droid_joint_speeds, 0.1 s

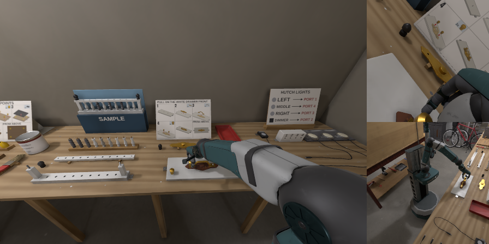R joints -27 7 119 17 0, 496 244 905, 0 0 -100, 89 46 0, 17, tips 14 24 124, 16 69 125, 6 44 70. Torso joints 476. Base. Head 12 31. Camera 28 191 1451, 84 17 -52, 20 -98 0

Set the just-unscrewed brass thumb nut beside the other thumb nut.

[0.00, 0.00, 0.00, 0.00, 0.00, 0.86, -0.011, 0.059, 0.000, -0.003, -0.042, 0.000, 0.000, -0.001, 0.033, 0.000, 0.000, 0.000, 0.00, 0.00, 0.00]
